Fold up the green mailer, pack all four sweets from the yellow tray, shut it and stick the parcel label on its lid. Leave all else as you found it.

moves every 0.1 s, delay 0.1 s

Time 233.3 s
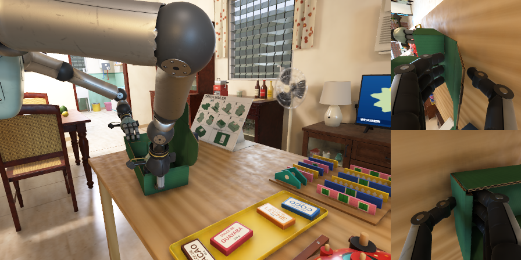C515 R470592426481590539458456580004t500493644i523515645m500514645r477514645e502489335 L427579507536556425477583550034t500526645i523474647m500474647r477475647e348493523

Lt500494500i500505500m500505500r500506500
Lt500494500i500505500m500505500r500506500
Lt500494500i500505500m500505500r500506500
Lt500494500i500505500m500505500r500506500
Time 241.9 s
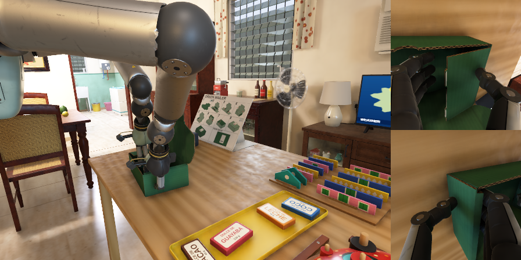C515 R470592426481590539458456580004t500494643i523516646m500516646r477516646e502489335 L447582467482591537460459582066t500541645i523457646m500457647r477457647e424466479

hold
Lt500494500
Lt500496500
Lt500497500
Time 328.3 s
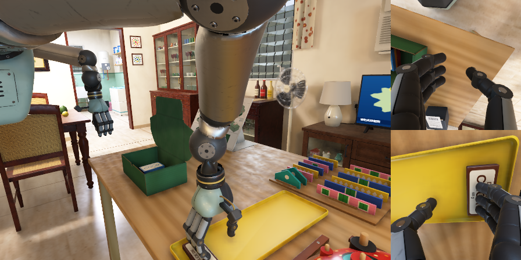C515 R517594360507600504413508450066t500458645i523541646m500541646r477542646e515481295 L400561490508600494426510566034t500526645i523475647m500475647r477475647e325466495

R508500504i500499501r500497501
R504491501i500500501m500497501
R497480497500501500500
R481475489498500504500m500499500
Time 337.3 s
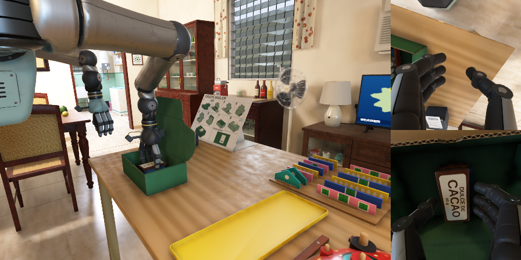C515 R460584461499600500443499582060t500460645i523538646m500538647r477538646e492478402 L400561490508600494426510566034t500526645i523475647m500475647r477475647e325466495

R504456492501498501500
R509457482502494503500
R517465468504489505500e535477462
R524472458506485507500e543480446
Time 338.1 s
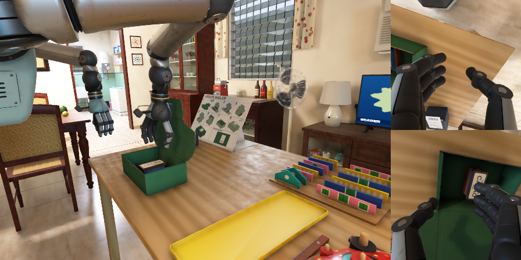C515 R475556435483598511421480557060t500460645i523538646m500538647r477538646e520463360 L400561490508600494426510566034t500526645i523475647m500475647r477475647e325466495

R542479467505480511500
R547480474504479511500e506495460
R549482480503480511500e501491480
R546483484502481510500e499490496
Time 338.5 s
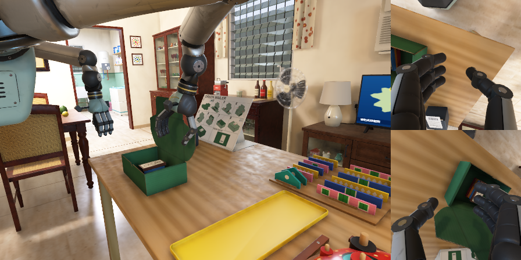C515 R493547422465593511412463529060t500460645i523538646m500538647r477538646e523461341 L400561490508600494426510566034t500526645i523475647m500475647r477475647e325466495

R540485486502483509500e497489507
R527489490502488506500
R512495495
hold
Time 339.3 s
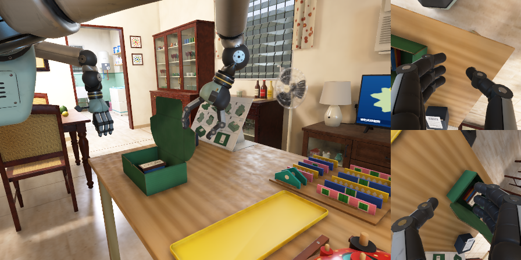C515 R508542416453588505412453509060t500460645i523538646m500538647r477538646e521457342 L400561490508600494426510566034t500526645i523475647m500475647r477475647e325466496

B493529472
B491543461
B489552454
B489555450
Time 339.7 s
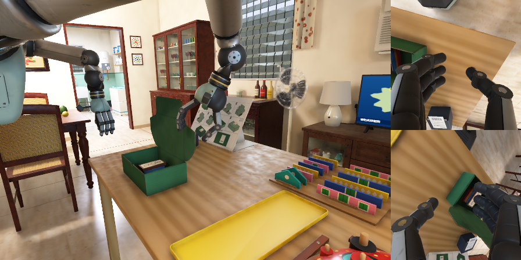C515 R500542411453588509414452517060t500460645i523538646m500538647r477538646e504457335 L400561494507600494432509573034t500526645i523475647m500475647r477475647e324466509

R499500500 B489553451
B491546457
B493533469
B496518483
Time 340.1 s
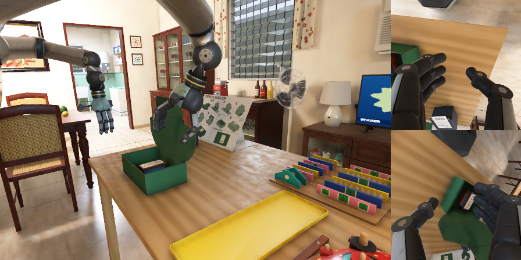C515 R486541407456588515417453529060t500460645i523538646m500538647r477538646e482458330 L398561503506599492442510581034t500526645i523475647m500475647r477475647e327466526

hold
hold
hold
hold
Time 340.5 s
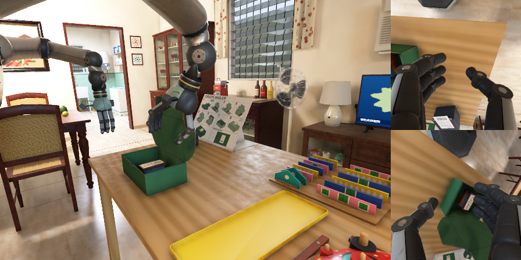C515 R486542405455588516417453530060t500460645i523538646m500538647r477538646e481458330 L399561503506600492444510582034t500526645i523475647m500475647r477475647e328466527

hold
hold
hold
hold
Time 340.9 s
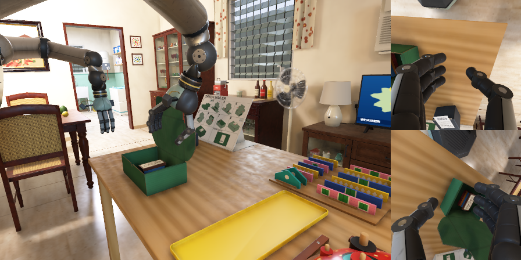C515 R485542406456588516417453530060t500460645i523538646m500538647r477538646e481457330 L398561503506600492444510582034t500526645i523475647m500475647r477475647e327466527

hold
R508493511515493497500t500504500i500497500m500497500r500497500
R516487523530487494500t500507500i500493500m500493500r500493500
R520485526536485492500t500510500i500490500m500490500r500490500
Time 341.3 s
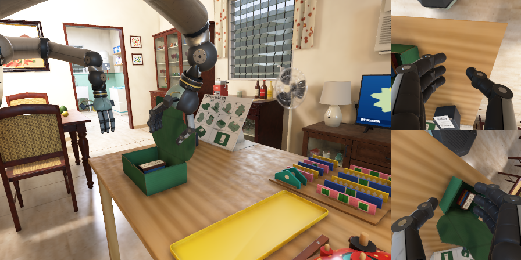C515 R488540409457586526414452517058t500462645i523537646m500537647r477537646e480459325 L399561503506600492444510582034t500526645i523475647m500475647r477475647e327466527

R522485526537484492500t500505500i500497500m500497500r500497500
R522485527537484492500t500507499i500497500m500497500r500497500
R522486529536485492500t500502500
R522486529537485493500t500504500i500495500m500495500r500495500
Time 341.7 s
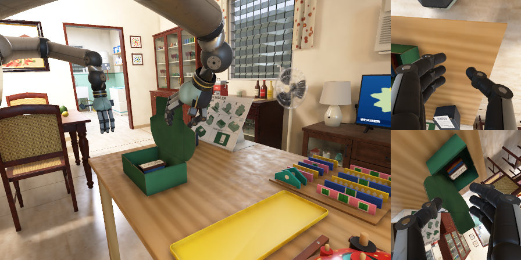C515 R497533422456569558410465473044t500469645i523531646m500531647r477531646e480467319 L399561503506600492444510582034t500526645i523475647m500475647r477475647e327466527

R520487530536485493500t500504500m500495500
R511491532531487493500i500495500m500495500r500495500
R499495537524490495500t500509498i500496499m500496499r500496499
R483501541513495497500t500501500i500499500m500499500r500499500
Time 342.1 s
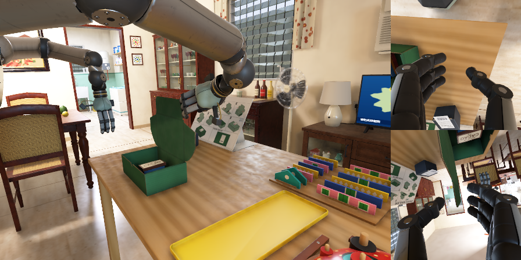C515 R504529436448542574417495445035t500473645i523526646m500526647r477526646e483476328 L399561503506600492444510582034t500526645i523475647m500475647r477475647e327466527

R473504542
R471503537501501500500i500500501
R477501528
R487500515
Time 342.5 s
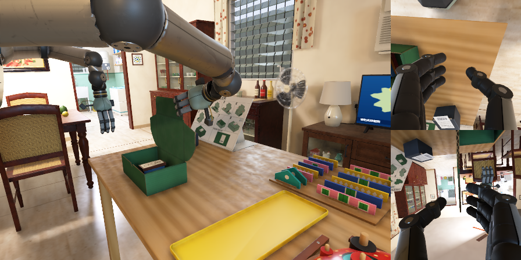C515 R495530453447538576418500443034t500474645i523525647m500525647r477525646e484481335 L398561503506600492444510582034t500526645i523475647m500475647r477475647e327466527

R496499504
hold
hold
hold
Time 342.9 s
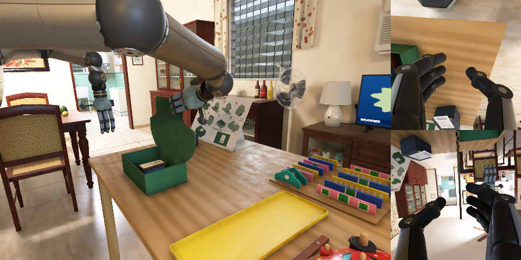C515 R493530455447538576418500443034t500474645i523525647m500525647r477525646e484481336 L399561503506600492444510582034t500526645i523475647m500475647r477475647e327466527

hold
R498500498503500497500t500503500i500496500m500497500r500497500
R497501498505500493500t500507500i500492500m500493500r500494500
R498501497507500491500t500510500i500490500m500490500r500490500e500499493
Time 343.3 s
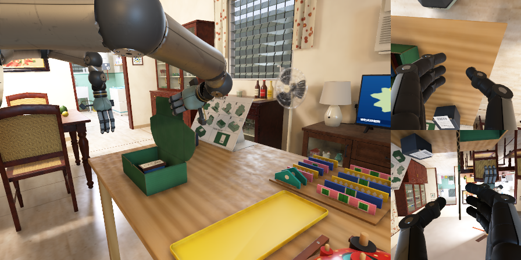C515 R492530455449537577418506443030t500476645i523522647m500523647r477523646e483482334 L399561503506600492444510582034t500526645i523475647m500475647r477475647e327466527

R498500498508500489500t500505500i500494500m500490500r500490500
R497501498510500487500t500505500i500494500m500495500r500495500
R497500498511500484500t500502500i500499500m500499500r500499500
R495501496513500482500t500506498i500496499m500499499r500499499
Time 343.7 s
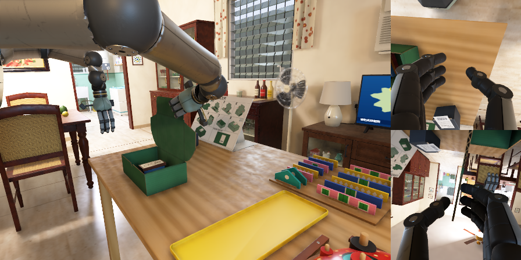C515 R492531455456536582422530445015t500482645i523515647m500515647r477515646e483481328 L399561503506600492444510582034t500526645i523475647m500475647r477475647e327466527

R492501493514500481500t500512495i500494497m500495498r500496498
R489504491516500479500t500518492i500489496m500490497r500491497
R489505491518500476500t500516493m500492497
R489509491520500473500i500488496
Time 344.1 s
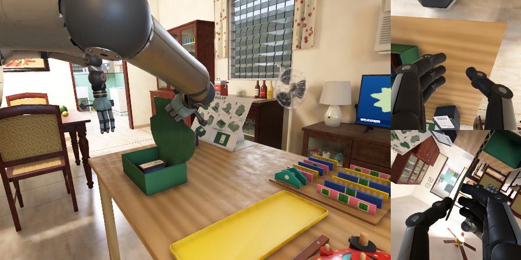C515 R488532452467528590438565456003t500487643i523516647m500508644r477509644e480484319 L398561503506600492444510582034t500526645i523475647m500475647r477475647e327466527

R489512491521500471500t500512495i500487496m500498499e494514486
R490516492522500469500t500510496i500488496r500500501e495517492
R492518493523500469500t500509497i500490497m500501501e496521498
R493520494521500471500t500508497i500492497r500502501e497524504
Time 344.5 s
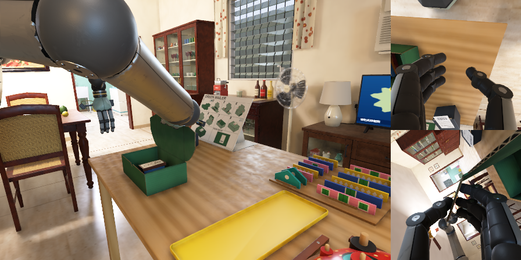C515 R484536449476511596475595483002t500487643i523513646m500506643r477507644e478491315 L398561503506600492444510582034t500526645i523475647m500475647r477475647e327466527

R494521495518501475500t500507497i500494498m500502501e498523509
R496521496514500481500t500506498i500497499m500502501r500503500e498522511
R497521497510500486500t500504499i500499500m500503501r500503501
R499520498506500492500m500503501
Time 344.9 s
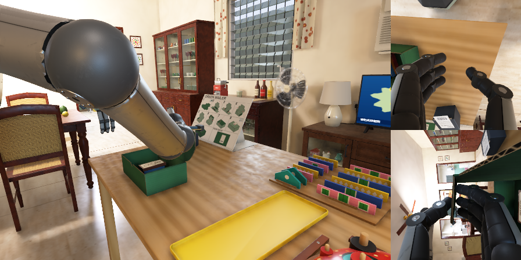C515 R482544448477498597505600504004t500486644i523508645m500509645r477510645e477499318 L398561503506600492444510582034t500526645i523475647m500475647r477475647e327466527

R500520499t500499501i500505502m500504502r500503502
R501518501501500499500t500499501
R502516502r500502501
R501513502
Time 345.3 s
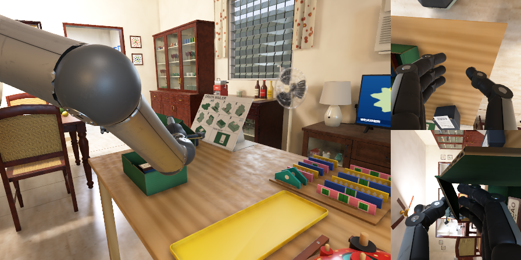C515 R483550448478495597509599507014t500481646i523513647m500512646r477512646e476505321 L399561503506600492444510582034t500526645i523475647m500475647r477475647e327466527

R501510502t500505499m500501500
R500507502t500507498
Rt500509497
Rt500510497
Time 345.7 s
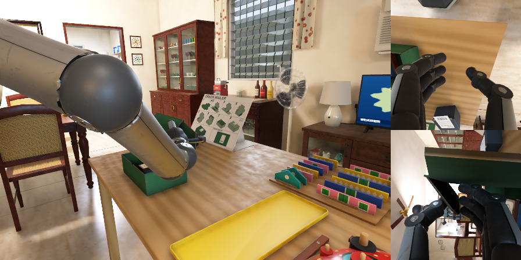C515 R483553449478495597509599507015t500480647i523513647m500513646r477513647e476506322 L399561503506600492444510582034t500526645i523475647m500475647r477475647e327466527

Rt500510497
Rt500511497
Rt500509496i500502500m500502500r500501500 L501499500500501499500t500501500i500498500m500499500r500499500
R499501499500500499500t500505496i500506500m500506500r500505499 L508496502500508495500t500505500i500495500m500495500r500495500
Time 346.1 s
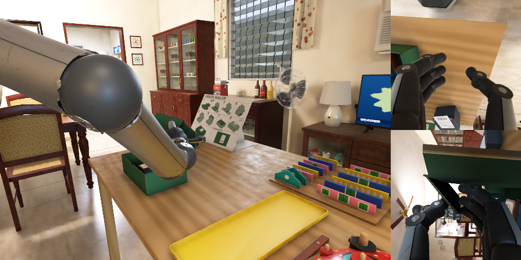C515 R483553449478495597509599507012t500483646i523513647m500513646r477514647e476506323 L399561503506599492444510583034t500527645i523475647m500475647r477475647e327466527

R498500498501500498500t500499497i500509500m500509500r500509500 L515494505500515491500i500495500
R497497497t500492498i500511500m500511500r500511500 L518492506500518489500
R496493496t500487499i500512500m500512500r500512500 L519492506499519489500
R497490496499500501500t500486499i500509500m500509500r500509500 L520492506499518489500
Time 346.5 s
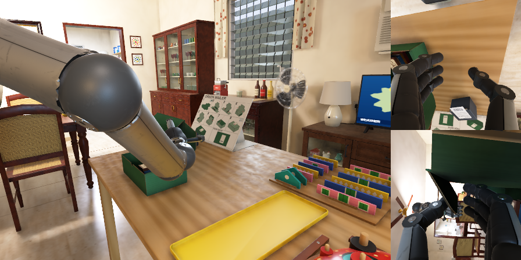C515 R482551448478495597511599508029t500477644i523524647m500524646r477524647e476505321 L407558506519598488469518593043t500531645i523470647m500470647r477470647e324467526

R499489495498500503500t500488499m500506500 L520493506500518488500
R504489491496500506500t500492499 L519492506500518488500
R509490485494499508500t500495500 L518492506499518489500
R515491475492499510500t500498500 L519492506499519489500
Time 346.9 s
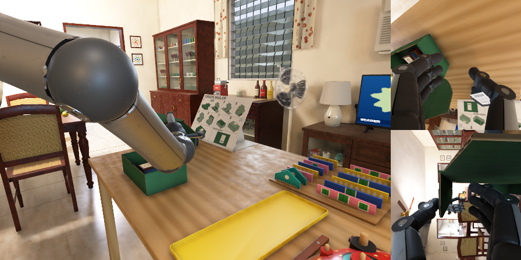C515 R484547444478498597503600502047t500464643i523530647m500530647r477530647e476500316 L416555508530593480499522598043t500531645i523470647m500470647r477470647e322468526

R520492466490500514500t500500501 L520493506500518488500
R522495460485503520500t500502501 L520492506500518488500e507499500
R521498460480505525500t500504501e491473469 L519492506499519488500e510498500
R520499464477506526500t500504501 L520492507499519488500
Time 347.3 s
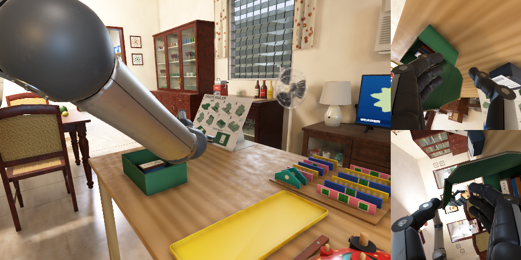C515 R493546428480513597474595482047t500465644i523530647m500530647r477530647e472491302 L425552511539587469530520593043t500531645i523470647m500470647r477470647e324468527

R519499473476506525500 L520493507500518489500
R518499486474506525500 L520493507500518488500
R518498499473505524500 L520493506499518488500
R517497508472504522500 L519494507499518489500
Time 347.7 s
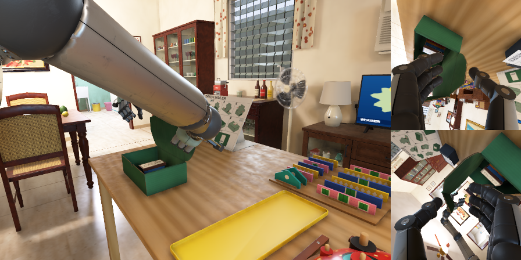C515 R501546421478540589439566455044t500468645i523530647m500530647r477530647e472482300 L434549514543579456557514581043t500531645i523470647m500470647r477470647e331468527

R516497511471504522500 L518493507500517490500
R516497512472504521500e522478552 L516493506500515490500
R515497512474504519500e519479559 L514494504500513491500
R513497510477504517500e515482559 L512495504500512492500
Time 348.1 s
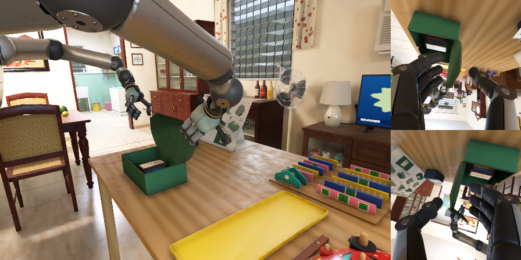C515 R509546425466563569421521442044t500468645i523530647m500530647r477530647e481474319 L442546516542572446576505565043t500531645i523470647m500470647r477470647e341468526

R509497508482503514500 L511495503500510493500
R505498505490501508500 L506497501500506496500
R501499502496500502500
hold
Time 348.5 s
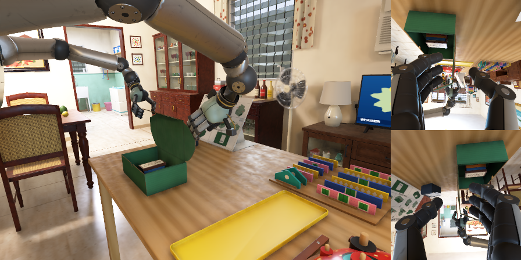C515 R511545428458569559418500443044t500468645i523530647m500530647r477530647e483470333 L445545517541569441582500557043t500531645i523470647m500470647r477470647e346468525

hold
hold
hold
L500500500
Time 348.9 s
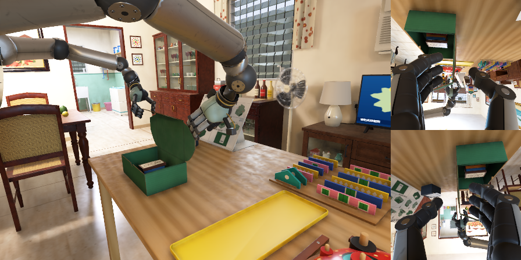C515 R511545428459569559418500443044t500468645i523530647m500530647r477530647e483470333 L445545517541570441582500557043t500531645i523470647m500470647r477470647e346468525

R499500500 L500500500
R499500499
hold
hold
R493507506t500503500i500496500m500497500r500497500 L504508492t500496500i500504500m500504500r500504500
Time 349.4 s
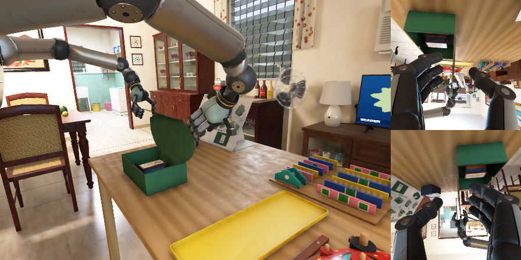C515 R511546428459569559418500443044t500468645i523530647m500530647r477530647e483470333 L445545517541570441582500557043t500531645i523470647m500470647r477470647e346468525

R487516513t500507500i500493500m500493500r500493500 L509517484t500492500i500507500m500508500r500507500
R483523518500502500500t500510500i500490500m500490500r500490500 L512523479500498500500t500489500i500510500m500511500r500511500
R483524519500505500500t500512500i500488500m500488500r500488500 L513524478500496500500t500488500i500512500m500512500r500512500
R485518515500508500500t500511500i500495500m500490500r500490500 L509518480500493500500t500497499i500502499m500502499r500502499
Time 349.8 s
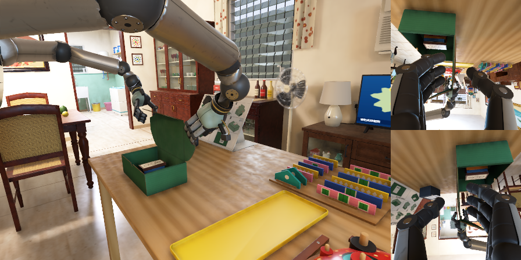C515 R506553434460570560417500444030t500475645i523523647m500523647r477523647e484476335 L450553511542570442581500559028t500524645i523477647m500478647r477478647e349474525

R488510509500511500500t500505500i500494500m500495500r500495500 L505511485500489500500t500489496i500506498m500506498r500505498
R491504503501516500500t500505500i500496500m500496500r500496500 L500505491500483500500t500498500i500502500m500503500r500503500e481509504
R493500501501521499500t500504499i500495499m500497499r500497499 L498500494500479499500t500496501i500504501e475507505
R493499499500525499500t500501500i500498500m500499500r500499500 L497499494500475499500i500503501m500502501r500503501
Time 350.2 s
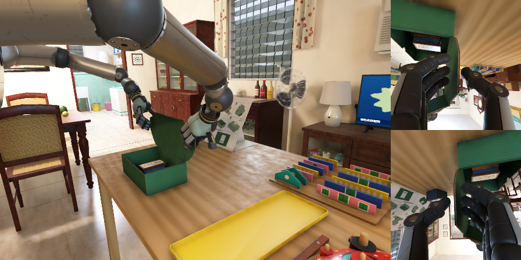C515 R503558438472569566408500462015t500482645i523516647m500515647r477515647e482481326 L452558505553570451568500574015t500517644i523483646m500484646r477483646e341478526

R492499498500527500500t500502500i500498500m500499500r500499500 L496499493500472500500t500495498i500503499m500503499r500503499
R489500497500530500500t500507498i500496499m500496499r500496499 L493500491500470500500t500486494i500508497m500508497r500508497
R485499496500532500500 L491500488501469500500t500499500i500501500m500501500r500501500
R482499497500534500500t500506498m500497499e497504492 L491499484501466499500t500502501i500498501m500498501r500499501e493505500
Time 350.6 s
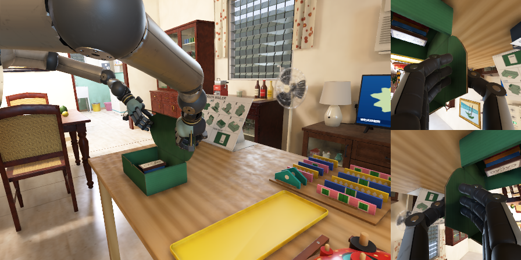C515 R499558437502570572400500503010t500485644i523512646m500513646r477515647e479484314 L450558503568570477531500595006t500512643i523488645m500489645r477486646e329481527

R480499499500536500500t500504499e502504507 L492500481500464499500t500501501i500498501m500498501r500502500e509504499
R479500502500536500500t500502499i500501500r500496499e507506524 L494500479500464500500t500495498m500501500
R479500505500536500500t500501500m500501501r500497500e510511543 L497501479500464500500t500494498m500501500r500502499e547509496
R482500507500530499500t500501500i500502501m500502501e510512554 L501500480501470500500e558511492
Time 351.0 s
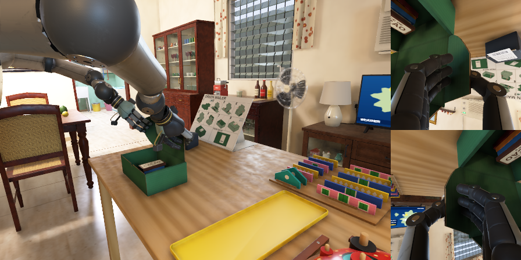C515 R492558437538570561415499553008t500485645i523511646m500511645r477514646e481487322 L447557496570570515479500598011t500516645i523487646m500487646r477486646e338484526

R484500508499524499500t500501500 L503500480501477500500t500496499e564509487
R484499510499519499500r500499500 L505498480501481500500t500497499e569506480
R484498512499514499500 L507498479501486500500t500501500i500499500m500498500r500499500e565503477
R483498514499509499500t500502499i500502500m500502500r500501500e496498560 L509498478501491500500e558495475
